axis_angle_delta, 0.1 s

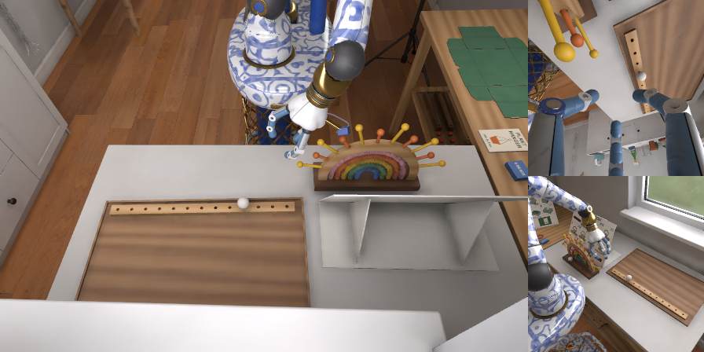R 424 55 202, -1 -42 -91, 64 -70 32, 56, tips 0 -36 146, 31 18 147, -31 19 146. Base. Camera 992 50 836, -59 -6 -81, -4 100 -4

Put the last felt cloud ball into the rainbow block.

position: 3.6 -3.4 -3.0; rotation: 0.05 -0.04 -1.00 7.0; gripper: 5.7; thumb: 0.0 0.1 0.0; index: 0.0 0.0 0.0; middle: 0.0 0.0 0.0
base: 0.0 0.0 0.0
